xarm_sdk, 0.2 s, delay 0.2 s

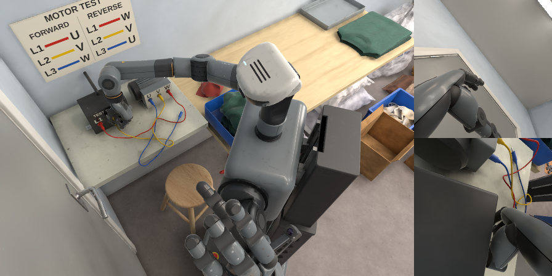R 649 -109 44, 47 43 -77, -78 -20 -59, 0, tips 13 37 108, 24 51 110, 6 44 66, -13 42 59. L 94 333 683, 72 -38 58, 36 -51 -78, 96, tips 17 13 122, 29 -106 123, 6 -107 125, -18 -107 121. Base. Camera 60 448 986, 18 -53 -83, -95 -31 -1
right.set_servo_cartesian([649.3, -109.1, 44.2, -142.5, 14.3, -65.1])
right.set_gripper_position(0)
right.move_thumb(13.2, 36.9, 107.8)
right.move_index(24.3, 51.5, 109.7)
right.move_middle(5.6, 44.1, 66.3)
right.move_ring(-13.4, 42.0, 59.4)
left.set_servo_cartesian([93.6, 333.0, 682.9, -53.1, -13.5, -127.7])
left.set_gripper_position(850)
left.move_thumb(16.9, 12.6, 122.0)
left.move_index(29.1, -106.0, 123.5)
left.move_middle(5.6, -106.9, 124.6)
left.move_ring(-18.0, -107.0, 121.0)
base.move(0.0, 0.0, 0.0)

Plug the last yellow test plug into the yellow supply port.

right.set_servo_cartesian([648.0, -107.3, 44.1, -142.5, 14.2, -65.1])
right.move_thumb(18.1, 46.7, 102.7)
right.move_index(23.3, 42.1, 102.6)
right.move_middle(5.6, 45.1, 64.0)
right.move_ring(-13.4, 43.0, 57.0)
left.set_servo_cartesian([92.2, 333.3, 682.8, -53.2, -13.5, -127.7])
left.move_thumb(16.8, 12.6, 122.0)
left.move_index(29.1, -105.9, 123.5)
